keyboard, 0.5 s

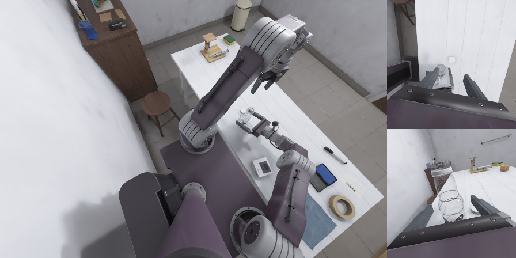R 322 745 370, -64 26 73, 75 0 66, 110. L 356 569 450, 0 100 0, 95 0 32, 71. Camera 826, 0 93 36, 100 0 0

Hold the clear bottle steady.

R> a6 f3 w7 x42
